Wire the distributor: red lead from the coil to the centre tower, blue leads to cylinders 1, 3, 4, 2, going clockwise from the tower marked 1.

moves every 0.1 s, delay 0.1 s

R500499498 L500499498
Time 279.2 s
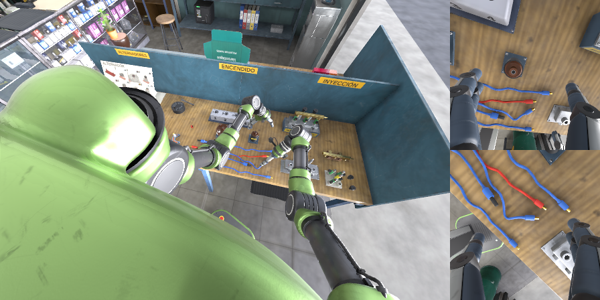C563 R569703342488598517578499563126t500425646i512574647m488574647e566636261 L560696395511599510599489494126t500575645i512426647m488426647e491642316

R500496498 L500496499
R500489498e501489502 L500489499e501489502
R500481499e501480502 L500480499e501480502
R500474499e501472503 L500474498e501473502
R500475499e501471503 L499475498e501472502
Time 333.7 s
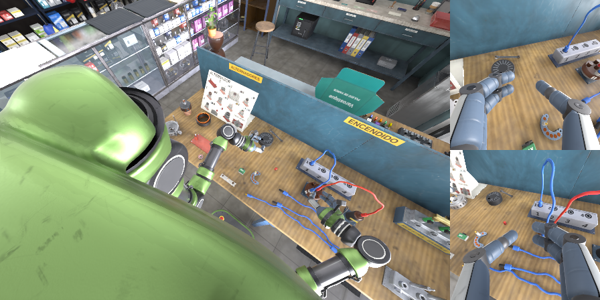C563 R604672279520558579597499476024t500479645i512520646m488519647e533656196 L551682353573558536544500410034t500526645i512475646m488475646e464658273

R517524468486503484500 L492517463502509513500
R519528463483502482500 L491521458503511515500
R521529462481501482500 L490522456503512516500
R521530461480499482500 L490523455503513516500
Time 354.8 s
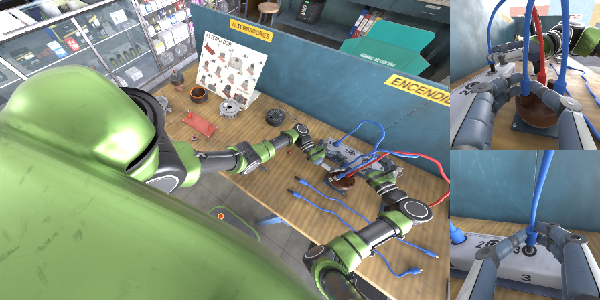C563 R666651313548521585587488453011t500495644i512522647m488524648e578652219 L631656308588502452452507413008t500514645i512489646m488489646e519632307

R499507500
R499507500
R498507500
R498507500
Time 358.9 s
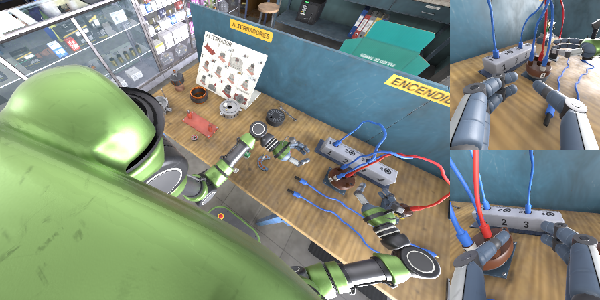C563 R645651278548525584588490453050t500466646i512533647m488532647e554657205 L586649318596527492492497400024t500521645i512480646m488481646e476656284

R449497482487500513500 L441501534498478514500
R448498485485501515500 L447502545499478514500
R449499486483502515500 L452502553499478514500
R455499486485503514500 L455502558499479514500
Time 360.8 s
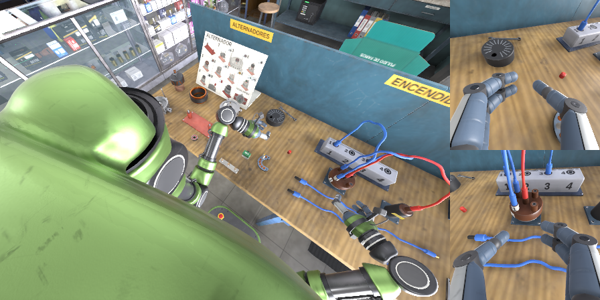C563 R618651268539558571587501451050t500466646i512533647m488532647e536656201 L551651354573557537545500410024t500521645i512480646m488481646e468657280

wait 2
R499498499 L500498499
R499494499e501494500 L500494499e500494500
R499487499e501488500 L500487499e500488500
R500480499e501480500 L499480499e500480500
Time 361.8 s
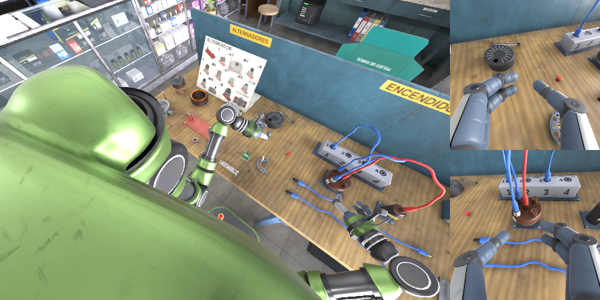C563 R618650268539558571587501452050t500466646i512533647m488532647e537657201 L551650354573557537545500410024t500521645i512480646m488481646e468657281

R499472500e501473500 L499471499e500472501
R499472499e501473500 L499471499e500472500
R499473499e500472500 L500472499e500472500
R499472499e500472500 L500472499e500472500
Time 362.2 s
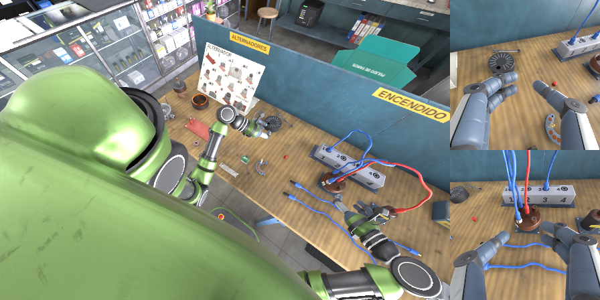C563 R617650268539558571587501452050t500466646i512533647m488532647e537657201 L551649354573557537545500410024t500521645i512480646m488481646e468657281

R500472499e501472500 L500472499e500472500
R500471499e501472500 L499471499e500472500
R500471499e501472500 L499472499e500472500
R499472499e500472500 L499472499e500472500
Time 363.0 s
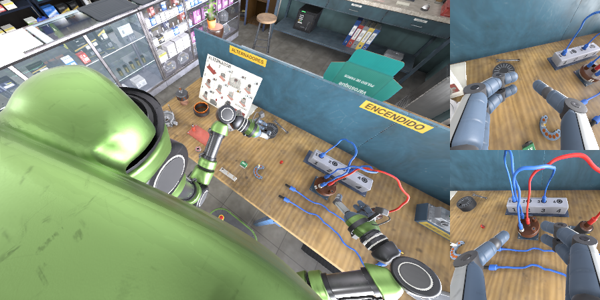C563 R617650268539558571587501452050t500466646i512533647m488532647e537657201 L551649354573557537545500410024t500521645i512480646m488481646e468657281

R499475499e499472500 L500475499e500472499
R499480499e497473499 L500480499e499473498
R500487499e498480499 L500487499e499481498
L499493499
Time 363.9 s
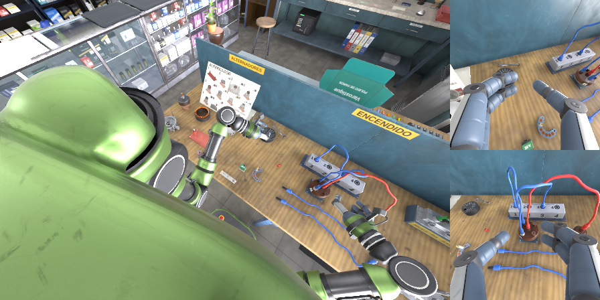C563 R618652268539558571587501451050t500466646i512533647m488532647e536656201 L551651354573557537545500410024t500521645i512480646m488481646e467657280

R520511491493500485500t500503500i500498500m500498500 L507511479502505506500
R527514489491500481500t500507499i500495499m500494499 L510515473503507508500
R531517488490499479500t500498501i500500501m500501501 L512517470503507509500
R533517487489498478500 L512518469504508510500
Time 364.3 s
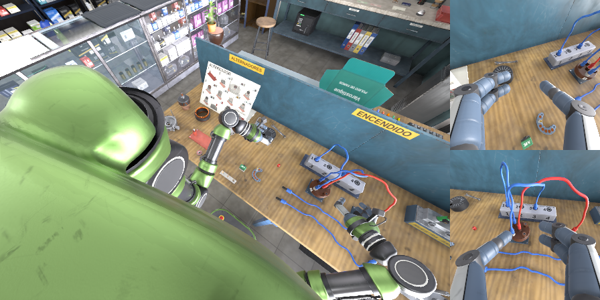C563 R623654266546557568587487452041t500471645i512529646m488529646e537657201 L553654349572560535541504409047t500533645i512469646m488468646e467657278

R533517487488496478500 L512518469504508509500
R533517487487495478500i500501500m500501500 L512518469504508509500
R532517487486494479500 L512518469504508510500
R532517487485494480500 L512518470503508510500
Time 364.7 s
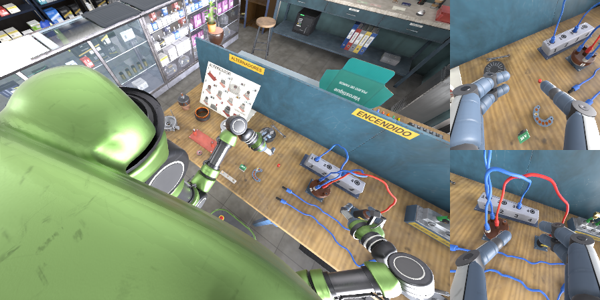C563 R634660262557553563582461458044t500469645i512530647m488530647e539657202 L557661339568566532532513406048t500533645i512468646m488468646e466658276

R532517487484493481500 L512517470503508510500
R532516487484492482500 L512517470503508510500
R531517487483491483500 L512517470504508509500
R531516487483491484500 L512517470504508509500
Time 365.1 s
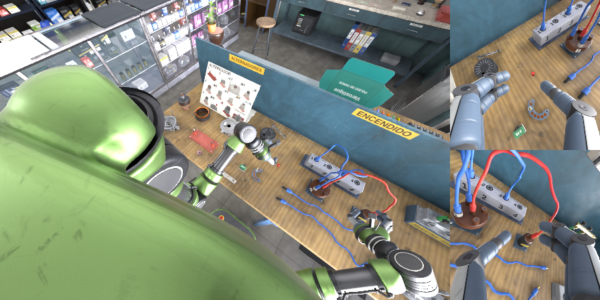C563 R645666258563551559574438473044t500469646i512530647m488530647e544657203 L561667330563572529522519404048t500533645i512468646m488468646e466658275

R529517485482490485500 L511518470504508509500
R527516483482490486500 L511518471504508510500
R523517480481490487500 L511518471503508510500
R520517477481489488500 L512517471503508510500
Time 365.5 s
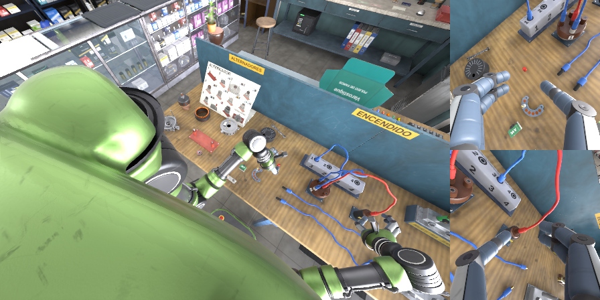C563 R654671253566551556564423495044t500469646i512530647m488530647e549658204 L565673320558577527511526404048t500533645i512468646m488468646e466658275

R516518474480489489500 L512517470503508510500
R513519471479489491500 L512517470504508510500
R511518470479489492500 L511518470504508510500
R509518469478488493500 L511518470504508510500
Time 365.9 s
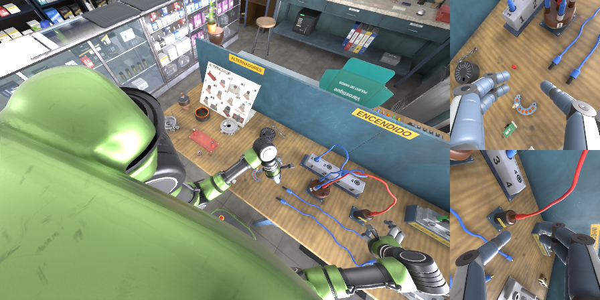C563 R660678245565554553553418519044t500469646i512530647m488530647e552658205 L568679311551582526500530405048t500533645i512468646m488468646e468657276

R509518469479487495500 L511517471503508509500
R508518468478487496500 L511517471503508509500
R509518468479487497500 L511517472503508509500
R508517469478487498500 L511517472504507509500
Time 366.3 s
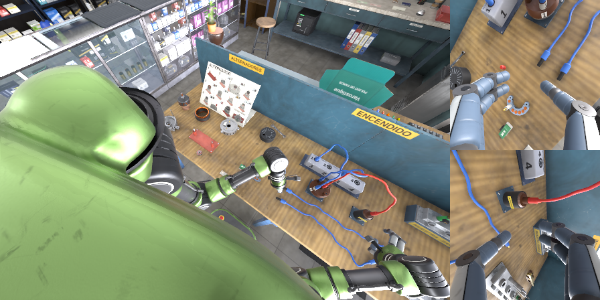C563 R663684235562562548544422545044t500469646i512530647m488530647e554657205 L572685302544586526488534407048t500533645i512468646m488468646e472657276

R509517470479487500500 L510517473504507509500
R508516471479487502500 L510516474503507509500
R508516471479486503500 L510516475503507509500
R508516472479486504500 L509516476503507509500
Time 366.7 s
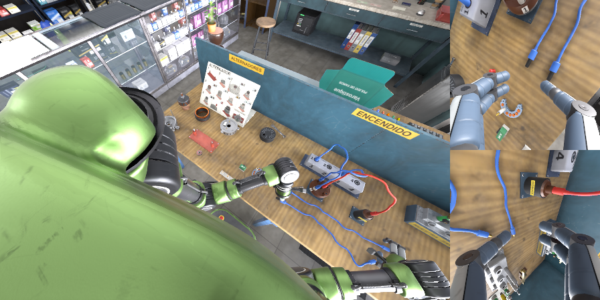C563 R666690226555573541535435568044t500469646i512530647m488530647e558657205 L575690293537589526477536410048t500533645i512468646m488468646e477657276

R508516474480485505500 L508517478503507508500
R507515476480486506500 L507517480503507508500
R506515479481485508500 L506516483503506507500
R505515482481485509500 L505516485502506507500
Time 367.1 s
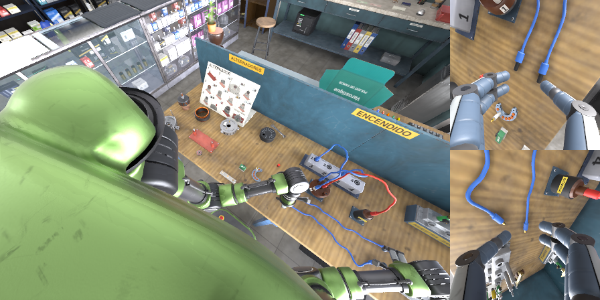C563 R669696217545584532525454585044t500469646i512530647m488530647e563657206 L578696286531591527467537413048t500533645i512468646m488468646e483656276

R504515486482485510500 L504515488502506507500
R504515490483485511500 L503516490502506507500
R502515493484485511500 L502515492502505506500
R502515496485484512500 L501515494502505506500
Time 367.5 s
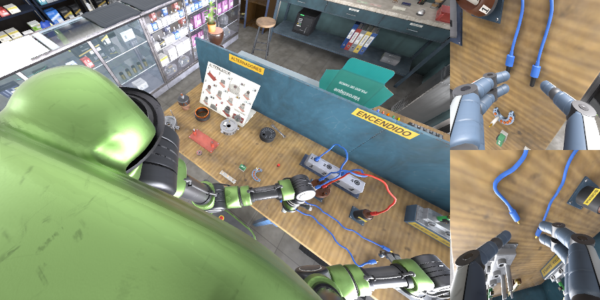C563 R670701211530593521514474596044t500469646i512530647m488530647e570655207 L580701281525593528458536417048t500533645i512468646m488468646e487654275

R501515498485484513500 L501514495502505506500
R501514499486485513500 L501513496502504505500
R500512500487487512500 L500512497502504504500
R500510500490489510500 L500510498502503503500
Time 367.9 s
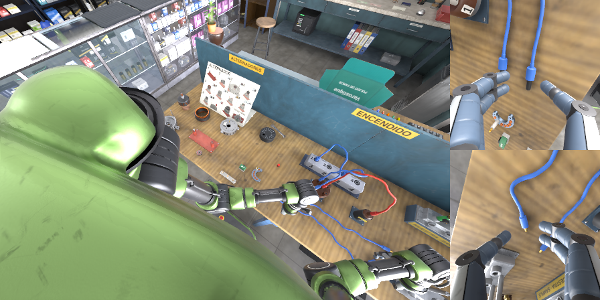C563 R670707210514599509499491600044t500469646i512530647m488530647e577653209 L580706280520594529452535420048t500533645i512468646m488468646e491653274

R499506501493493507500 L499506498501502502500
L499502499
hold
hold
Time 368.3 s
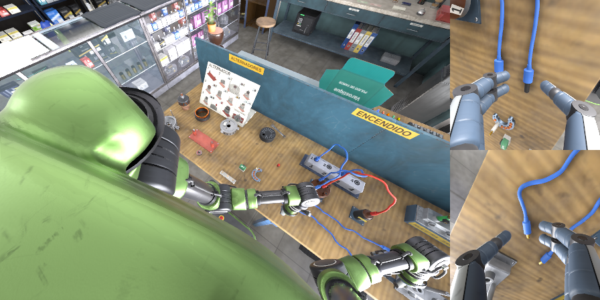C563 R670709210504600501490500599044t500469646i512530647m488530647e581652211 L580709279518594530449535422048t500533645i512468646m488468646e493653274

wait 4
L498499500
hold
hold
hold
R501509501500499500500t500504500i500496500m500495500 L501508502496499504500t500496500i500504500m500504500
R503519502t500505500i500495500 L504516503492499507500t500495500m500505500
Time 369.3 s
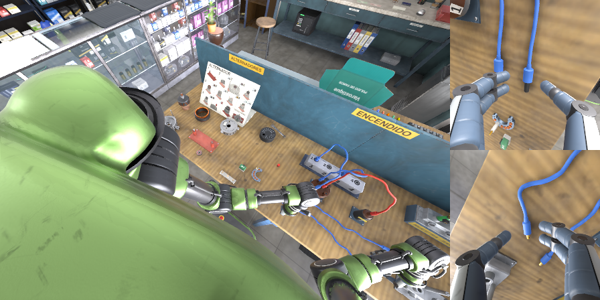C563 R670710210504600500490500599044t500469646i512530647m488530647e581652211 L580709279518594530449535422048t500533645i512468646m488468646e493653274

R503525503500498500500t500505500i500495500m500495500 L506522504489499509500t500495500i500504500
R503524503t500505500i500495500m500495500 L505523505489499508500t500495500i500504500m500505500
R501519502t500505500i500495500m500495500 L503520504491499506500t500495500i500504500m500505500
R500513500t500503499i500498499m500498499 L500516504493499505500i500504500m500505500
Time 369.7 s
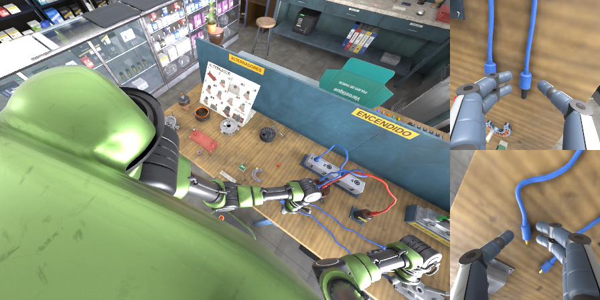C563 R671716211503600500488500599034t500474645i512525647m488524647e583651211 L582715280510597521447523419039t500528645i512472646m488472646e500650276

Rt500509497i500493498m500493498 L499510502t500499500i500499500m500501500
Rt500503499i500498499m500498499 Lt500495499i500503500m500503500
Rt500506498i500495499m500495499 Lt500491498i500506499m500506499
Rt500497502i500501501m500502501 Lt500489497i500509498m500508498
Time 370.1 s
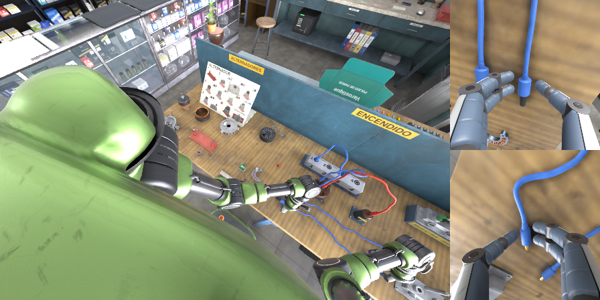C563 R672720211504600500488500599021t500481644i512520645m488519645e584651211 L582719281505599515447515417032t500524645i512475646m488476646e504648278

Rt500500501i500500501m500499500 Lm500507498
Rt500496502i500502501m500503501 Lt500507502i500498501m500497501
Ri500502501 Lt500510503m500495502
Rm500502501 Lt500511503m500494502
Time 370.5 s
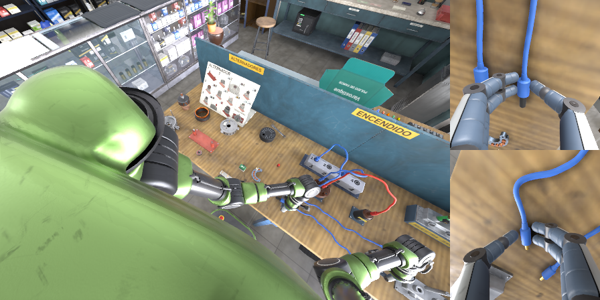C563 R672720211504600500488500599022t500481645i512519646m488519646e584651211 L582719281505599515447515417017t500516643i512482645m488481645e503648278

Rt500498500i500502501 L498500499t500510503m500497501
R498499500t500498500 Lt500509502m500500499
Ri500502501 Lt500509502m500501499
hold
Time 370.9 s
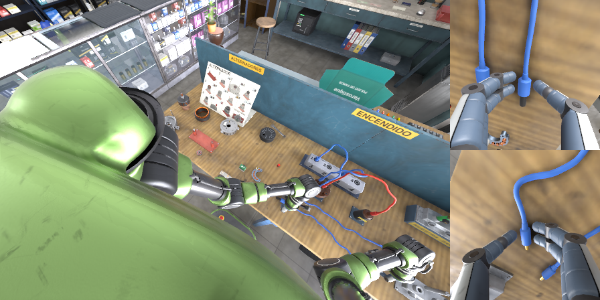C563 R672720211504600500488500599026t500478645i512520646m488521647e584651211 L583719281505599515447516417028t500523645i512478646m488477646e504648278

Rt500501500 Lt500508502
Rt500501500
Ri500502501
R499500499t500504500i500496500m500495500 Lt500497500i500504500m500504500
R499501499t500504500i500495500 Lt500496500
Rt500505500m500495500 Lt500495500i500504500
R499502500t500505500i500495500m500494500 Lt500496500i500504500m500504500
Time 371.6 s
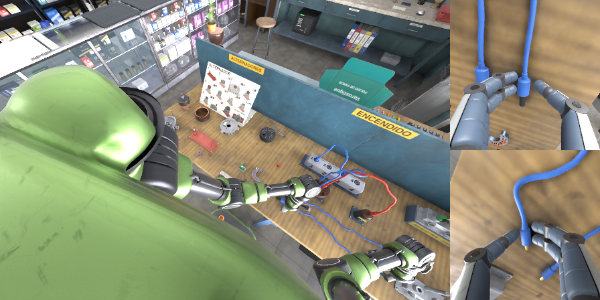C563 R672720211504600501488500599020t500481645i512518647m488517647e584651211 L583719281505599515447515417024t500522645i512481646m488481646e504648278

Rt500504500i500495500m500495500 L499503500t500496500i500504500m500504500
R499503500t500505500i500495500m500494500 Lt500496500i500504500m500499500
Rt500499500i500495500m500500499 L499503500t500496500i500504500
Rt500499500i500495500m500500499 Lt500496500i500500501m500498500
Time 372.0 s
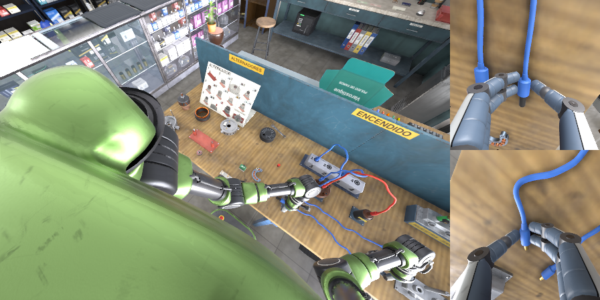C563 R672720211504600500488500599013t500485646i512514647m488514647e584651211 L583719281505599515447515417017t500517645i512484647m488482646e504648278

Rt500505498i500497499m500494498 Lt500501500i500501500m500501500
Rt500514494i500491496m500487495 Lt500494497i500508497m500507498
Rt500523489i500485493m500482493 Lt500486494i500515494m500514496
R498503499t500523488i500483493m500481492 Lt500480490i500519491m500518493
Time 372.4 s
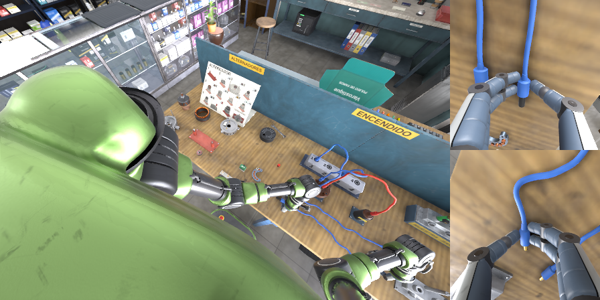C563 R672720211503600501488500599010t500486645i512513646m488513646e585651211 L583719281505599515447516417014t500515644i512485646m488482646e504648278

R498501499t500522489 L498500500t500481491i500517493m500516494
R496493500502502502500t500521490 L499491499500498497500m500516494
R495482502504505504500 L500480498500496493500i500516493
R492468505508508505500t500518492i500486494m500483493 L500467499500493488500t500483492
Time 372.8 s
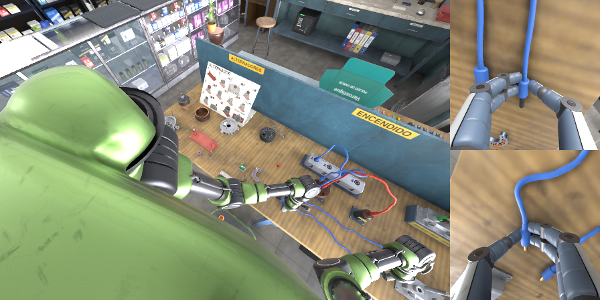C563 R671719211502600501489499599009t500487644i512512646m488513646e584651211 L582719281506599515448516416008t500512643i512488645m488485645e503648277

R488458509511509504500t500514495i500489496m500486495 L498459501501492485500
R480458515515509500500 L492459507501491484500
R473462522517508495500t500516493i500488495m500485494 L487462514500491484500
R467469528519507490500t500518492i500486494m500483493 L482468521500492485500
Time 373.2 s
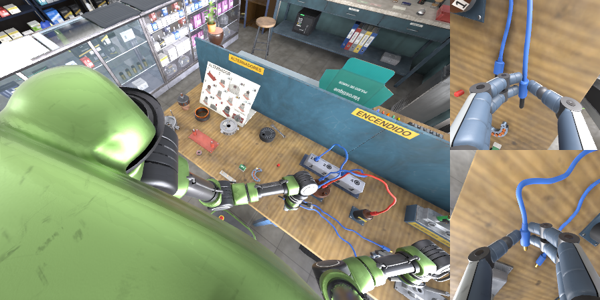C563 R667708215501599514498486599010t500486645i512512646m488513647e582651210 L582707282520597517458524412007t500511642i512488645m488485645e494652277

R463475533520506487500t500520490i500485493m500481492 L478474527500492486500
R460480536522505486500t500521489i500484492m500481491 L475478530500493486500
R458482539523505487500i500484493 L472480533501493486500
R457482541524505490500t500521490 L470480536501493485500
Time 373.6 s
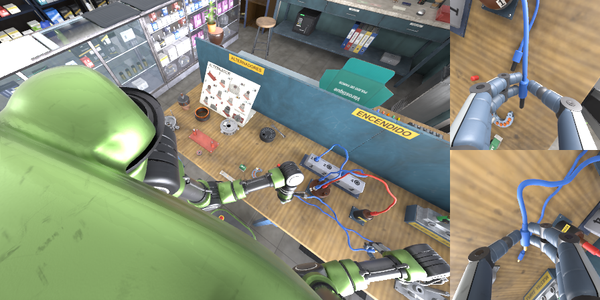C563 R657700226516593534501465594009t500487644i512512646m488513647e567656208 L576698290534592518470529409007t500511642i512488645m488485645e481656277

R455482543524505492500 L469480537501492485500
R454482544525505495500 L468480539501491485500
R453482545526505497500 L467480539501491484500
R452482546526505500500 L466480540501491484500
